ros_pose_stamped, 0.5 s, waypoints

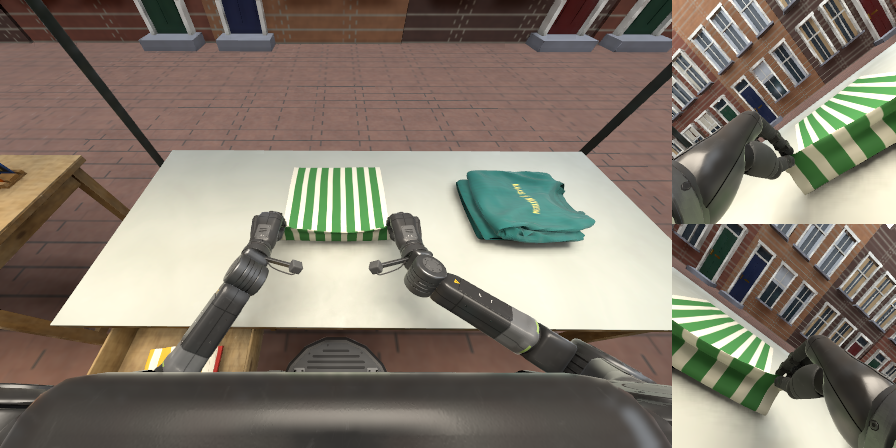R 457 -165 888, 59 4 -81, 80 5 59, 0, tips 15 42 125, 19 54 126, 2 48 126, -12 47 121, -28 50 109. L 456 163 893, 59 -4 -81, -81 6 -59, 0, tips 15 -36 125, 20 -51 126, 9 -51 127, -13 -47 121, -27 -49 109. Base. Head 0 54. Camera 65 0 1445, 58 0 -81, 0 -100 0
right_pose: {position: {x: 0.4571, y: -0.1650, z: 0.8884}, orientation: {x: 0.651, y: 0.693, z: 0.227, w: 0.213}}
right_gripper: {position: 0.0000}
right_thumb: {thumb_x: 0.0155, thumb_y: 0.0417, thumb_z: 0.1247}
right_index: {index_x: 0.0194, index_y: 0.0539, index_z: 0.1262}
right_middle: {middle_x: 0.0020, middle_y: 0.0476, middle_z: 0.1256}
right_ring: {ring_x: -0.0122, ring_y: 0.0466, ring_z: 0.1214}
right_little: {little_x: -0.0281, little_y: 0.0496, little_z: 0.1087}
left_pose: {position: {x: 0.4565, y: 0.1630, z: 0.8928}, orientation: {x: -0.645, y: 0.698, z: -0.226, w: 0.212}}
left_gripper: {position: 0.0000}
left_thumb: {thumb_x: 0.0149, thumb_y: -0.0364, thumb_z: 0.1250}
left_index: {index_x: 0.0204, index_y: -0.0506, index_z: 0.1257}
left_middle: {middle_x: 0.0088, middle_y: -0.0511, middle_z: 0.1269}
left_ring: {ring_x: -0.0128, ring_y: -0.0468, ring_z: 0.1214}
left_little: {little_x: -0.0271, little_y: -0.0493, little_z: 0.1090}
base: {forward: 0.0000, left: 0.0000, turn_left: 0.000}
head: {pan: 0.001, tilt: 0.942}

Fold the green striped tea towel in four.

right_pose: {position: {x: 0.4594, y: -0.1654, z: 0.8878}, orientation: {x: 0.651, y: 0.693, z: 0.227, w: 0.213}}
right_thumb: {thumb_x: 0.0187, thumb_y: 0.0737, thumb_z: 0.1085}
right_index: {index_x: 0.0198, index_y: 0.0345, index_z: 0.1180}
right_middle: {middle_x: 0.0047, middle_y: 0.0381, middle_z: 0.1203}
right_little: {little_x: -0.0280, little_y: 0.0494, little_z: 0.1087}
left_pose: {position: {x: 0.4587, y: 0.1629, z: 0.8924}, orientation: {x: -0.645, y: 0.698, z: -0.226, w: 0.212}}
left_thumb: {thumb_x: 0.0188, thumb_y: -0.0713, thumb_z: 0.1084}
left_index: {index_x: 0.0192, index_y: -0.0307, index_z: 0.1164}
left_middle: {middle_x: 0.0053, middle_y: -0.0386, middle_z: 0.1199}
left_ring: {ring_x: -0.0128, ring_y: -0.0467, ring_z: 0.1214}
left_little: {little_x: -0.0272, little_y: -0.0495, little_z: 0.1090}
base: {forward: 0.0001, left: 0.0000, turn_left: 0.000}
head: {pan: -0.001, tilt: 0.941}
